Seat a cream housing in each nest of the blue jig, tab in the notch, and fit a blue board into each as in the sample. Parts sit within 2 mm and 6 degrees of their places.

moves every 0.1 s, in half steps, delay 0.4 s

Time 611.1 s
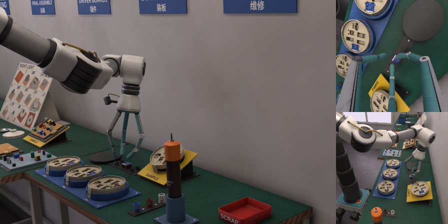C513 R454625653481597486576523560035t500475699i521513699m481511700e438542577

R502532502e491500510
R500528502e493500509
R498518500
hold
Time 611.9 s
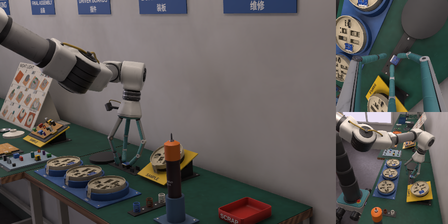C513 R455631653483598487577522560036t500475699i521513699m479512700e437543578

Ri497498500m504498500
Ri496498500m503498500
Ri495498499m504497499
Ri495498499m505497499
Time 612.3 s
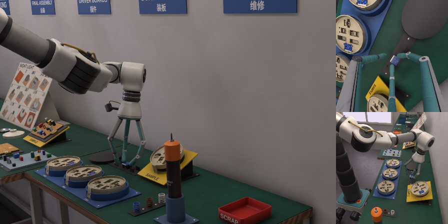C513 R455631653483598487577522560035t500475699i521512699m480512700e437543578

Ri494498499m506498499
Ri494499499m505500499
Rm504501499
Ri496500499
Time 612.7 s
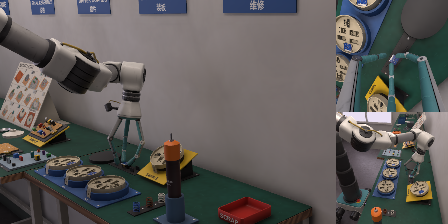C513 R455631653483598487577521560030t500475699i518510700m483509700e437543578

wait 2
R498480500
R498460498500498500500
R497436496500496500500
R496430487500488498500
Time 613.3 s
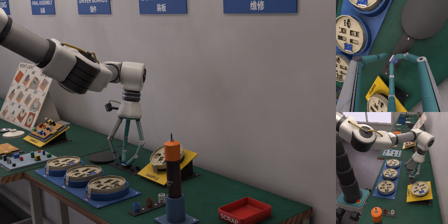C513 R455631653483598487577521560027t500475699i516508699m485508699e437543578

R496442466504468497500
R494464442505446495500
R495484424505432495500
R494492416503424493500
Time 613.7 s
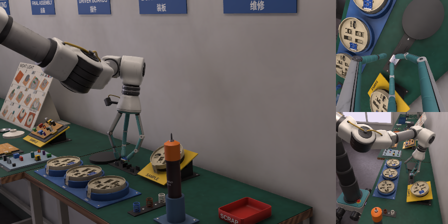C513 R455625653483598487576521561027t500475699i516509699m485508699e438542576

R496496415501422494500e537496415
R495498418499422494500e535490417
R496498417497422494500e532486422
R495498418495424495500e528484422
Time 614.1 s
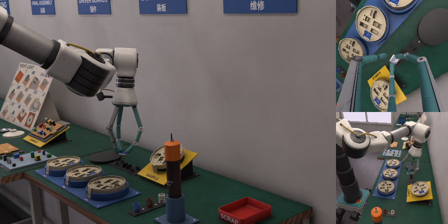C513 R456619643491599486555517582027t500475699i516509699m485508699e444543565

R495498418493424495500
R495498418491424495500
R495498418489422496500
R496500415487422496500
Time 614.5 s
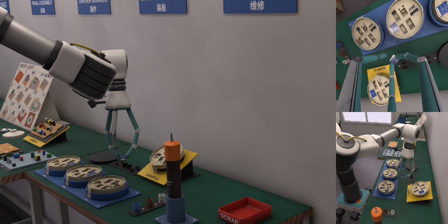C513 R456619629502599484513515598027t500475699i516509699m485508699e450542550

R494500416485424496500
R496498415483426495500
R495498420481428495500
R496502426479432497500
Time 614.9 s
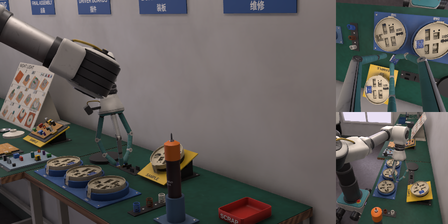C513 R456619614513598483469520593027t500475699i516509699m485508699e454539537

R495516444484450499500
R496528466490470500500
R498526486496486499500
R497514496
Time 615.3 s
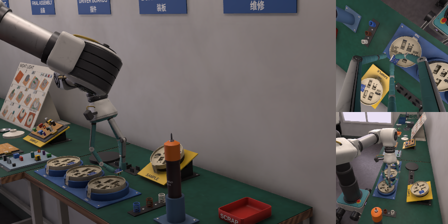C513 R456619602522596482436528572027t500475699i516509699m485508699e456535526

hold
hold
hold
R496502501502500500500
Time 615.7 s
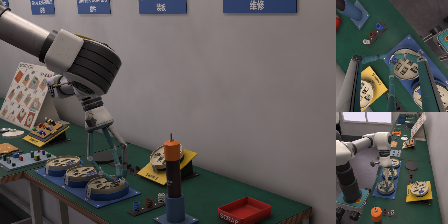C513 R456623594528594481422534552027t500475699i516509699m485508699e457534521

R496508503504500499500
R496512501
R498514500e501498496
R498512500
R498512502
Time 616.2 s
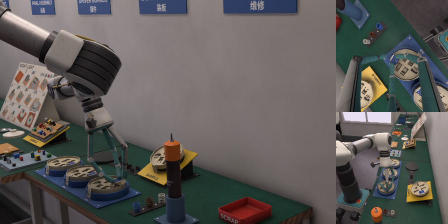C513 R456623594528594481422533552027t500475699i516509699m485508699e456534521

hold
R496504501m502500499
Ri498500499
hold
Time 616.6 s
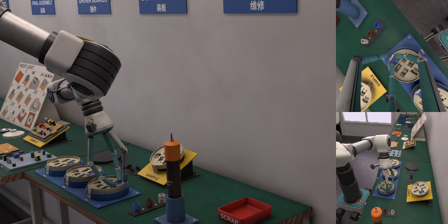C513 R456626594528594482422533553027t500475699i516509699m485508699e456534521

Ri498500500
Ri503501500m497502500
Ri504502500
Ri503502500m496502500
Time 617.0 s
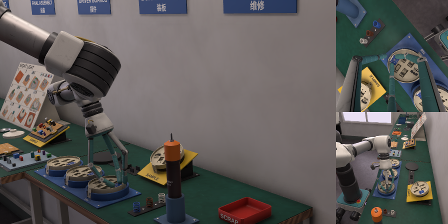C513 R456627594528594483422533553027t500475699i516509699m484509699e456535521

Ri501501500m499500500
Ri499500500m501500500
hold
hold
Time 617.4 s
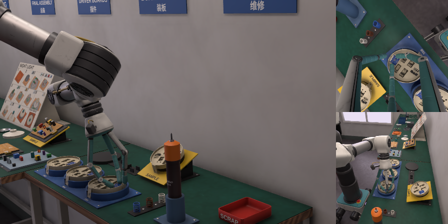C513 R456627594528594483422533553031t500475699i519510699m482510699e456535521

hold
Ri499500500
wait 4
R498498502
hold
hold
hold
R498478500t500499500i505503500m495503500
R496456501t500493500i510506500m490505500
R496436499t500488500i513508500m487508500
R493426497502500502500t500484500i514509500m486508500
